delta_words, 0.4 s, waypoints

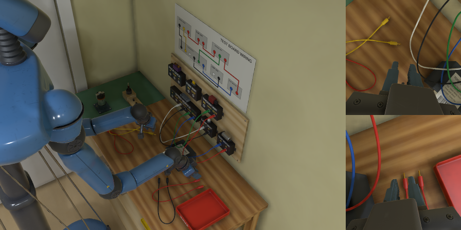R 117 1377 1073, 51 83 21, 37 0 -93, 22. L -109 1294 1305, 18 88 43, 93 -1 -37, 22. Base. Camera 1437, 0 68 73, 100 0 0

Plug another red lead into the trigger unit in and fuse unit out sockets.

R right 0 L left 13 down 11 near 13 tipnear 17 ccw 19 tipleft 4 B500500500
